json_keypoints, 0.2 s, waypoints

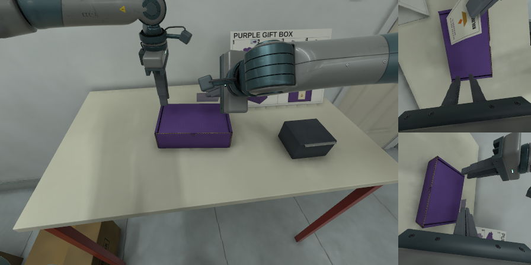R 595 58 186, 67 41 -62, 63 13 76, 0. L 610 213 138, 3 0 -100, -98 -19 -3, 27. Base. Head 10 45. Camera 136 15 477, 70 12 -71, 17 -99 0
{"right": {"points": [514.7, 9.1, 260.6, 588.3, 57.1, 178.2, 601.1, 59.7, 193.7]}, "left": {"points": [606.3, 213.2, 257.6, 586.9, 208.9, 137.0, 633.1, 217.7, 138.4]}, "base": [0.0, 0.0, 0.000], "head": [0.171, 0.779]}

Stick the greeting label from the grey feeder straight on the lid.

{"right": {"points": [506.8, 41.1, 246.7, 581.6, 88.6, 165.2, 594.2, 91.1, 180.6]}, "left": {"points": [606.2, 214.0, 257.0, 586.7, 209.6, 136.3, 632.9, 218.4, 137.7]}, "base": [0.0, -0.1, 0.000], "head": [0.173, 0.780]}
